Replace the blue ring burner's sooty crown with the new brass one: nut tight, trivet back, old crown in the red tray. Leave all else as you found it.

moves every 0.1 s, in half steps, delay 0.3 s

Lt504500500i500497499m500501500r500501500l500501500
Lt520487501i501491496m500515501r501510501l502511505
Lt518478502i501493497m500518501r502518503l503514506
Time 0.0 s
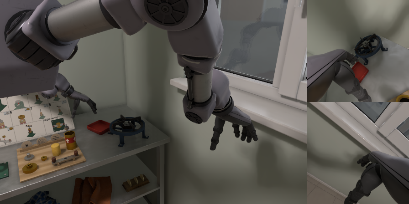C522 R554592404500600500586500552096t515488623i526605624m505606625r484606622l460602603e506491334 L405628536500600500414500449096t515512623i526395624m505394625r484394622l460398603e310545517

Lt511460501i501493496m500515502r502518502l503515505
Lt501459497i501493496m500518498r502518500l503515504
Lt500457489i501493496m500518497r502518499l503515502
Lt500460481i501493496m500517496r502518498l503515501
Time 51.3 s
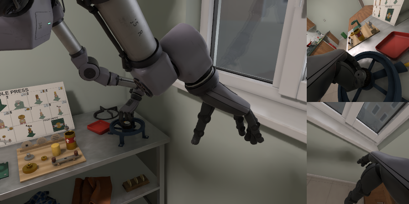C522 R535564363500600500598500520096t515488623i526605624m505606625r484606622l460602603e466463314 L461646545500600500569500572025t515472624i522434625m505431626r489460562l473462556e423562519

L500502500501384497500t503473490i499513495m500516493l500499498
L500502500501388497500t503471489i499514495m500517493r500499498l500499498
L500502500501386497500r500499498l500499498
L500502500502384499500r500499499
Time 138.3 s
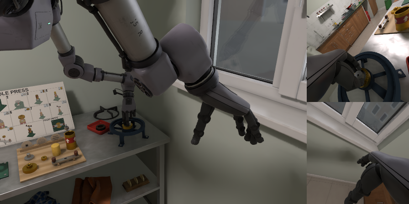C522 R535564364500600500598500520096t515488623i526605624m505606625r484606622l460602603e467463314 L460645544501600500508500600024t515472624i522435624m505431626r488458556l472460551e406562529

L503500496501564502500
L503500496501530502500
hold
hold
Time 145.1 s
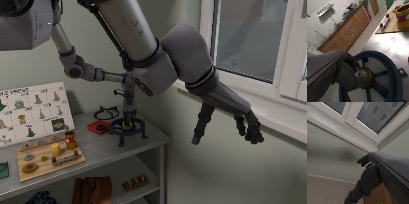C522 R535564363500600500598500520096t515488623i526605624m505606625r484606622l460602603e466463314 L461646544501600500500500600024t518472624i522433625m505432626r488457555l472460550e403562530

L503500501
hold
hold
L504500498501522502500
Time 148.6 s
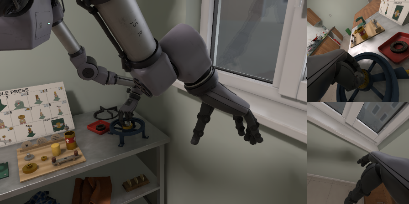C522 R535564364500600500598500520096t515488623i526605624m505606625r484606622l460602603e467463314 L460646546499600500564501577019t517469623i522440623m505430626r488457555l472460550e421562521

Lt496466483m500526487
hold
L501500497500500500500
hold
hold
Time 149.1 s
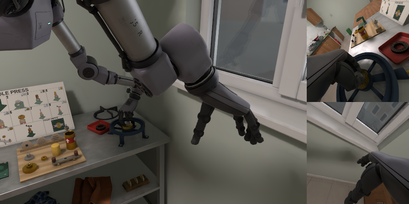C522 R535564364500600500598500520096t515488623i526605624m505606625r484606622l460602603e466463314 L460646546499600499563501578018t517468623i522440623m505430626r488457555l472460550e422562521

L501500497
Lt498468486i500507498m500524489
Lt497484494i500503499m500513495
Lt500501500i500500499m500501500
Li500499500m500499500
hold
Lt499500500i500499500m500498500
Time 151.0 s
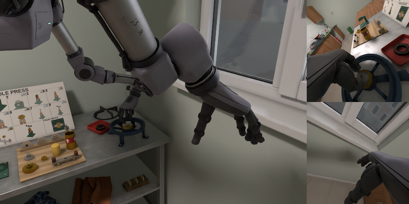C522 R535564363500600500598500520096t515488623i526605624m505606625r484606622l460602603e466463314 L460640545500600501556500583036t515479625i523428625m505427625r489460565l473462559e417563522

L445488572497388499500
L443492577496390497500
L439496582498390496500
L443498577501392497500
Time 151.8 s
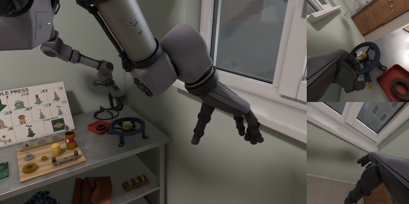C522 R535564364500600501598500520096t515488623i526605624m505606625r484606622l460602603e466463313 L441635572499600500420499560036t515479625i523428625m505427625r489460566l473462559e371540553

L475500536502434499500
L478502532501438497500
L478502532501442497500
L479500530502444499500
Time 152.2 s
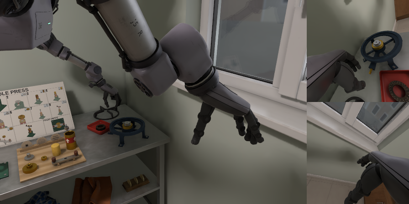C522 R535564364500600500598500520096t515488623i526605624m505606625r484606622l460602603e466463314 L434635581499600500400499505036t515479625i523428625m505427625r489460566l473462559e360531554

L476500533502442499500
L473502537504438498500
L469504543502436499500
L465506547502434499500
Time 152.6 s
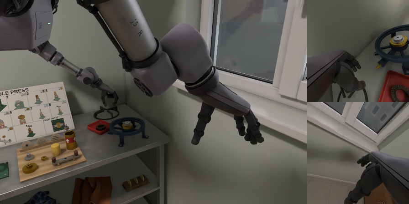C522 R535564363500600500598500520096t515488623i526605624m505606625r484606622l460602603e466463314 L430634587499600499407499464036t515479625i523428625m505427625r489460566l473462559e354535548

L459506559502418499500
L453510566502402499500
L454514563502392499500
L458518557503392501500
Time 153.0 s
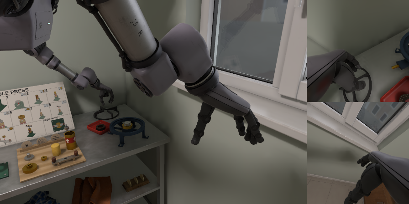C522 R535564363500600500598500520096t515488623i526605624m505606625r484606622l460602603e466463314 L423635596499600499433499426036t515479625i523428625m505427625r489460566l473462559e352537544

L465526547501390502500
L473534537501396502500
L483534521501418502500
L493530510499444503500
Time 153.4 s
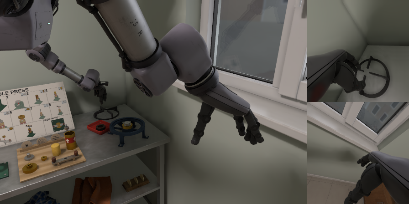C522 R535564363500600500598500520096t515488623i526605624m505606625r484606622l460602603e466463314 L414638609501600500503500400036t515479625i523428625m505427625r489460566l473462559e358544542

L496518502499472503500
hold
hold
L500500500500500500500
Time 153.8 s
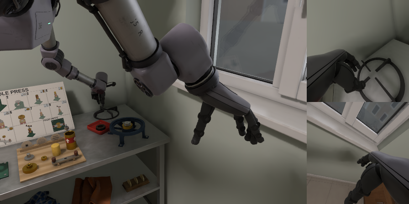C522 R535564363500600500598500520096t515488623i526605624m505606625r484606622l460602603e467463314 L411645613500600500552499415036t515479625i523428625m505427625r489460566l473462559e375554539

L503502501t500498500m500501500
L501516502500494500500t500495500i500504500m500505500
L501530502500486500500t500495500
L502542499500484500500t500496500i500504500m500505500
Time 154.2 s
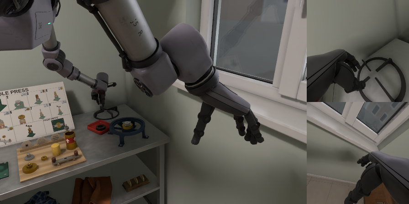C522 R535564363500600500598500520096t515488623i526605624m505606625r484606622l460602603e466463314 L411645613500600500554500416036t515479625i523428625m505427625r489460566l473462559e377555539

L502544499500486500500t500496499i500501500m500501500
L500542500t501487496i500505499m500506498r500499498l500500499
L500532500t499500500i500501500m500501500r500499500l500500501
L499520498t500496499i500502499m500503499r500500499l500501500
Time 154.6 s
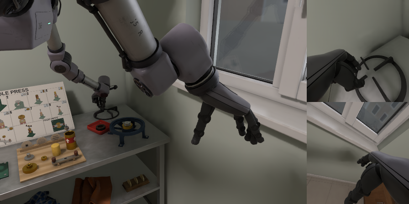C522 R535564363500600500598500520096t515488623i526605624m505606625r484606622l460602603e466463314 L411652613500600500561500421026t515473625i522432625m505433625r489460566l473462559e385558537

Lt499507502i500499501m500498501r500500501l500500501
Lt500504501
Lr500500501
Lt500499500i500501500m500501500
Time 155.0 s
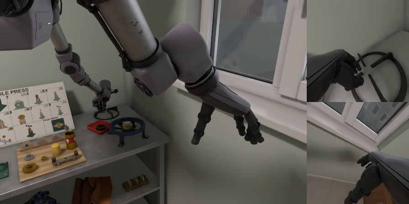C522 R535564363500600500598500520096t515488623i526605624m505606625r484606622l460602603e466463314 L411657613500600499562500422018t515468623i522435624m505436624r489460565l473463559e397559536

Lt500495500i500504500m500505500
Li499505500
Lt500496500i499505500m500505500
Lt500496500i499506500m500505500
Lt500496500i499506500m500505500
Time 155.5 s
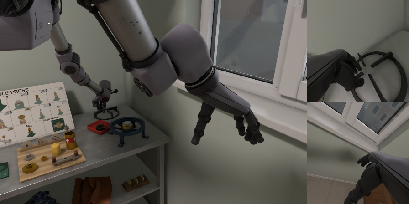C522 R535564363500600500598500520096t515488623i526605624m505606625r484606622l460602603e466463314 L411657613500600500562500422020t515470624i522435625m505436625r489460566l473462560e397559536

Lt500496500i499506500m500505500
Lt500496500i499506500m500505500
Lt500496500i499506499m500505500
Lt501487496i499508497m500506497r500500499l500500499
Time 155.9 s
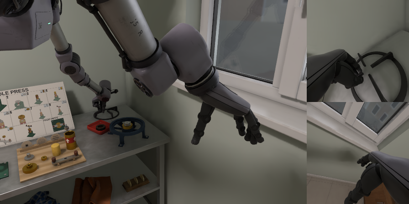C522 R535564363500600500598500520096t515488623i526605624m505606625r484606622l460602603e466463314 L411657613500600500562500422008t515465624i521442626m505442625r489460566l473462560e397559536

Lt504472487i499514493m500512493r500500497l500500497
Lt506460476i498521489m500518488
Lm500518488r500500497l500500497
Lt506461477i498523489m500520488r500500497l500500498
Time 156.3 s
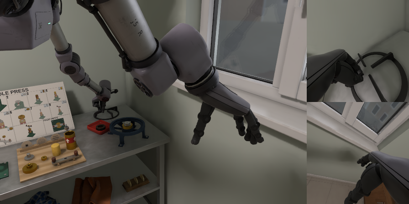C522 R535564364500600500598500520096t515488623i526605624m505606625r484606622l460602603e466463314 L411657613500600500562500422002t515463625i521446626m505446626r489460566l473462560e397559536

Ll500500498
Lr500500497l500500498
L500498500
L500486500t507461477i498523488r500499497l500499498
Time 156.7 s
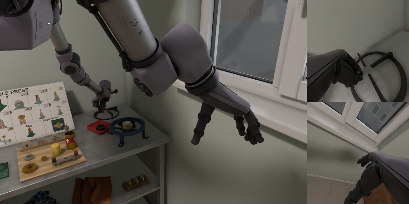C522 R535564363500600500598500520096t515488623i526605624m505606625r484606622l460602603e466463314 L411658613500600500562500422000t514461624i521446625m505446625r489460562l473462556e397559535

L501472502
L499456503
L500442504r500499498l500499498
L502422499
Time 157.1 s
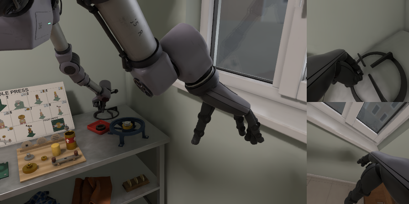C522 R535564363500600500598500520096t515488623i526605624m505606625r484606622l460602603e466463314 L412657613500600500562500422000t514461624i521446626m505446625r488459559l473462554e395559536

L506402495502502499500
L514394482500504500500
L522398468
L535412446497504499500
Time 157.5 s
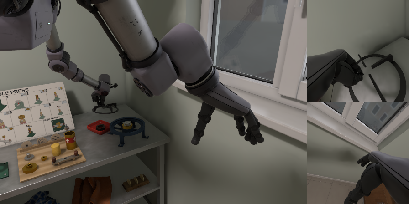C522 R535564363500600500598500520096t515488623i526605624m505606625r484606622l460602603e466463314 L411645613500600500563500422000t515461624i521446626m505447625r488458556l472461551e381556539

L545424431499506498500
L551450416500506500500
L557466409500506500500
L560484406497504499500
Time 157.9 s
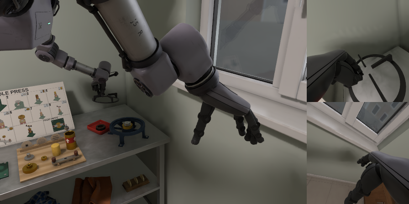C522 R535564364500600500598500520096t515488623i526605624m505606625r484606622l460602603e466463314 L416625606500600500561501421000t515461624i521446626m505447625r488458556l472461551e366544547

L562492405497504499500
L562498405500504500500
L561500403500506500500
L561500403
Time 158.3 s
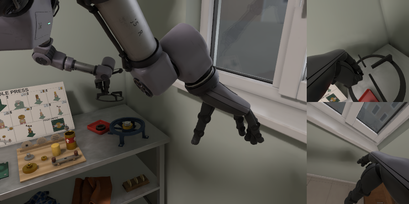C522 R535564363500600500598500520096t515488623i526605624m505606625r484606622l460602603e467463314 L426617587500600500557500418000t515461624i521446626m505447625r488458556l472461551e365550540

L560502406499504498500
L562506405
L558512407502502499500
L553524411502504499500
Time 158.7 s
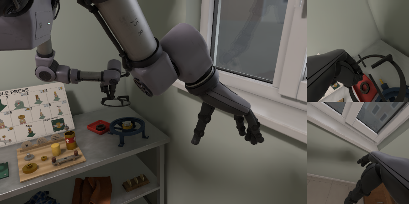C522 R535564363500600500598500520096t515488623i526605624m505606625r484606622l460602603e467463314 L439617567499600500555500416000t515461624i521446626m505447625r488458556l472461551e375565519

L547536421
L531540448499504498500
L516534477
L505520496
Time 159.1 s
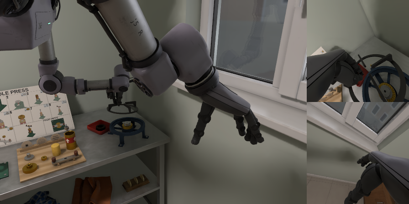C522 R535564363500600500598500520096t515488623i526605624m505606625r484606622l460602603e467463314 L451620548500600500553500415000t515461624i521446626m505447625r488458556l472461551e388572496

hold
hold
hold
L501512502500502500500
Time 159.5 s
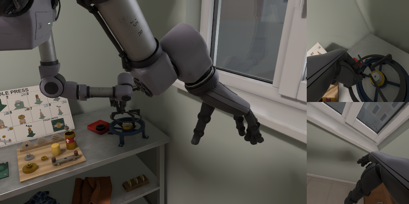C522 R535564363500600500598500520096t515488623i526605624m505606625r484606622l460602603e467463314 L455627541500600500551500414000t515461624i521446626m505447625r488458556l472461551e392572488

L501526502500504500500
L501532502502506499500
L501532502
L500530500
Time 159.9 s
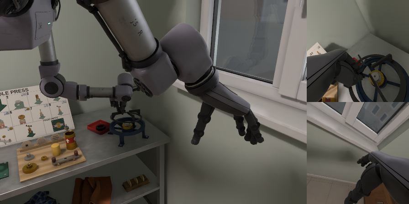C522 R535564363500600500598500520096t515488623i526605624m505606625r484606622l460602603e466463314 L455628541500600500551500414000t515461624i521446626m505447625r488458556l472461551e392572489

L500526500499502498500
L500522500
L501522502
L501520502
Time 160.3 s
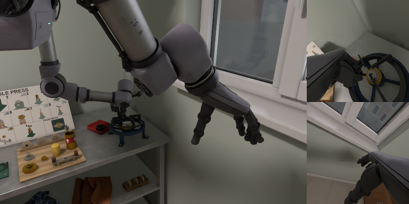C522 R535564363500600500598500520096t515488623i526605624m505606625r484606622l460602603e466463314 L455636541500600500548500412000t515461624i521446626m505447625r488458556l472461551e393572489

L501518502
L500510500
L502502499500500500500
hold
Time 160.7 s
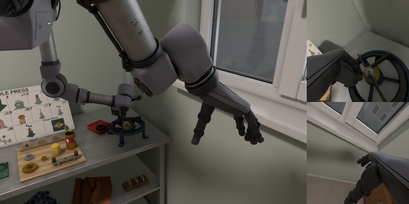C522 R535564363500600500598500520096t515488623i526605624m505606625r484606622l460602603e466463314 L455641541500600500548500412000t515461624i521446626m505447625r488458556l472461551e394572489

hold
L500502500t504479491i499512495m500510495
Lt500501500i500501500m500501500
Li500499500m500499500
hold
Lt500499500i500499500m500499500
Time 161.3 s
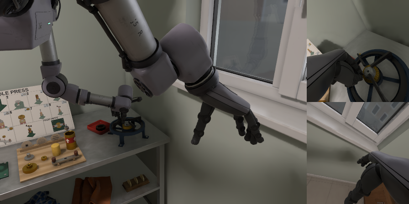C522 R535564363500600500598500520096t515488623i526605624m505606625r484606622l460602603e466463314 L455642541500600500548500412000t515461624i521446626m505447625r488458556l472461551e394572489

Lt500500499i500499500m500499500
Lt500504499i500495499m500495499
Lt500508499i501489499m500491499r500501505l500501504
Lt500511500i501489499m500489500l501502505
Lt500511501i501490500m500489501r500501505l500501506
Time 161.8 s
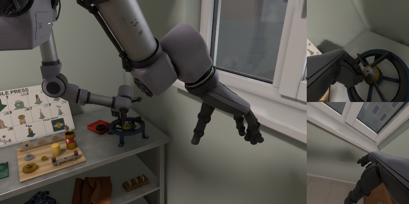C522 R535564363500600500598500520096t515488623i526605624m505606625r484606622l460602603e466463314 L455642541500600500548500412005t515464624i521444626m505444625r488458556l472461551e394572489

Li501493501m500492501r500501505l500501504
Lr500501505l500500503
Li500498500
Ll500500501
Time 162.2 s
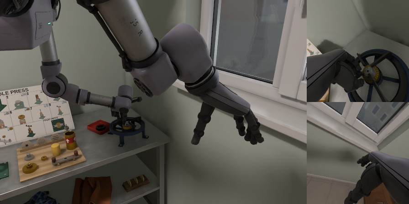C522 R535564363500600500598500520096t515488623i526605624m505606625r484606622l460602603e466463314 L455642541500600500548500412027t515474624i522432625m505433625r488459561l473462556e394572489

hold
hold
L500494500
L500482500
L500466500
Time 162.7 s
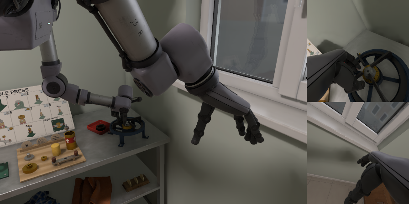C522 R535564363500600500598500520096t515488623i526605624m505606625r484606622l460602603e466463314 L455642541500600500548500412035t515478624i523428625m505428626r489460566l473462559e394572489

L500454500
L494436501
L484416503
L468406506
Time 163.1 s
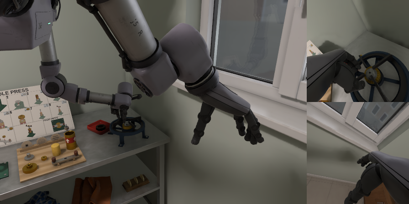C522 R535564363500600500598500520096t515488623i526605624m505606625r484606622l460602603e466463314 L455637541500600500548500412035t515478624i523428625m505428626r489460566l473462559e393572489

L447410509
L428424511
L416440513
L426458512
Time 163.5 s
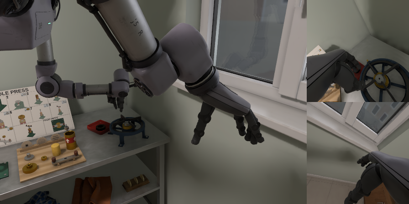C522 R535564363500600500598500520096t515488623i526605624m505606625r484606622l460602603e466463314 L451620542501600500548500412035t515478624i523428625m505428626r489460566l473462559e388572489

L444472508
L469486505
hold
L498500501
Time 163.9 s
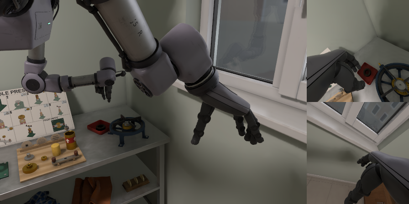C522 R535564363500600500598500520096t515488623i526605624m505606625r484606622l460602603e466463314 L435608544501600500548500412035t515478624i523428625m505428626r489460566l473462559e372569494

L500500500
hold
hold
hold
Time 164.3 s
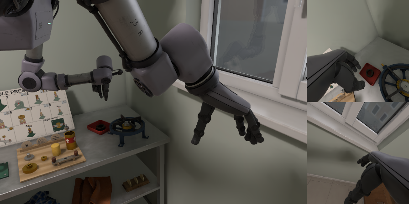C522 R535564363500600500598500520096t515488623i526605624m505606625r484606622l460602603e466463314 L433607545500600500548500412035t515478624i523428625m505428626r489460566l473462559e368567496

hold
hold
hold
hold
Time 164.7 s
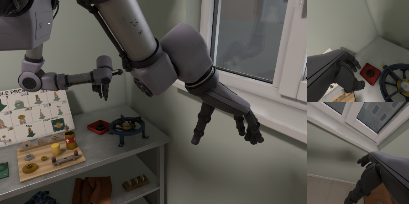C522 R535564363500600500598500520096t515488623i526605624m505606625r484606622l460602603e466463314 L433607545500600500548500412035t515478624i523428625m505428626r489460566l473462559e368567496

hold
hold
hold
hold
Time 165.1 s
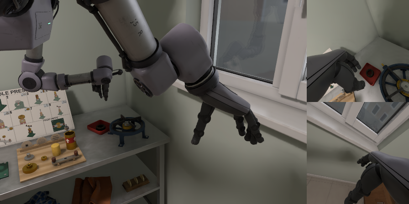C522 R535564363500600500598500520096t515488623i526605624m505606625r484606622l460602603e466463314 L433607545500600500548500412035t515478624i523428625m505428626r489460566l473462559e368567496

done
